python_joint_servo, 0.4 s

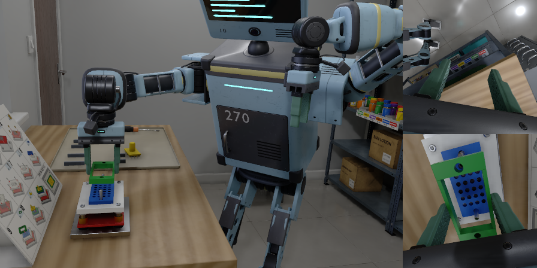R joints 108 22 -76 63 -99 100 -3, 621 -180 138, -1 0 -100, 68 -74 0, 58. L joints -5 133 49 119 -52 82 144, 381 246 295, 1 0 -100, 100 -1 1, 56. Torso joints 444. Base. Camera 1273 501 491, -83 -49 -26, -52 85 5
right.servo_j([1.877, 0.388, -1.319, 1.106, -1.736, 1.739, -0.050])
right.gripper.move(0.058)
left.servo_j([-0.091, 2.316, 0.851, 2.084, -0.908, 1.433, 2.507])
left.gripper.move(0.056)
torso.move(0.444)
base.move(0.000, 0.000, 0.000)

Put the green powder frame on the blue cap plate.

right.servo_j([1.872, 0.349, -1.328, 1.034, -1.748, 1.716, -0.090])
right.gripper.move(0.052)
left.servo_j([-0.091, 2.317, 0.851, 2.085, -0.907, 1.433, 2.508])
